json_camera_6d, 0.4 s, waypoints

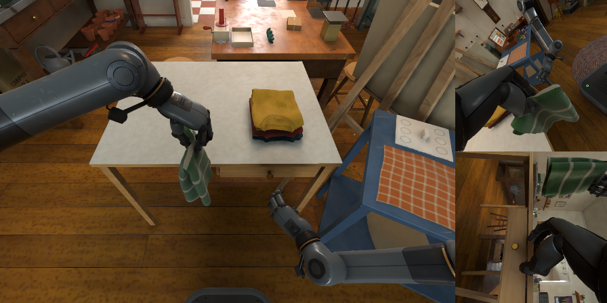R 190 175 702, 25 -34 91, -84 -55 2, 53, tips 17 12 124, 27 82 125, 6 82 124, -16 82 121. L -80 -16 514, 0 61 79, -99 -8 6, 5, tips 16 -31 124, 24 -53 125, 6 -54 125, -13 -48 121. Base. Head 0 52. Camera 1389, 0 -60 -80
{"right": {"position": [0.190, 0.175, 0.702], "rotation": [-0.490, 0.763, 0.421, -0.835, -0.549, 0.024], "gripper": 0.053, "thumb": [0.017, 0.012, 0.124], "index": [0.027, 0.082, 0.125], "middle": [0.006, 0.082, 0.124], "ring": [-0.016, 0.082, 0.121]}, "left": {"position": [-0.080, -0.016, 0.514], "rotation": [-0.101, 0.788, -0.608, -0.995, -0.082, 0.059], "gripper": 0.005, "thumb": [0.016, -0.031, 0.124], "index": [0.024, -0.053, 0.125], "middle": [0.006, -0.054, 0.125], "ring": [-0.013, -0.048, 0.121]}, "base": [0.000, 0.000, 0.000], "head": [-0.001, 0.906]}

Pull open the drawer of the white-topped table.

{"right": {"position": [0.171, 0.162, 0.752], "rotation": [-0.112, 0.786, 0.608, -0.991, -0.135, -0.008], "gripper": 0.053, "thumb": [0.017, 0.012, 0.124], "index": [0.027, 0.082, 0.125], "middle": [0.006, 0.082, 0.124], "ring": [-0.016, 0.082, 0.121]}, "left": {"position": [-0.080, -0.016, 0.514], "rotation": [-0.101, 0.787, -0.609, -0.995, -0.082, 0.060], "gripper": 0.000, "thumb": [0.019, -0.055, 0.117], "index": [0.023, -0.041, 0.120], "middle": [0.006, -0.046, 0.121], "ring": [-0.013, -0.048, 0.121]}, "base": [0.000, 0.000, 0.000], "head": [0.001, 0.906]}
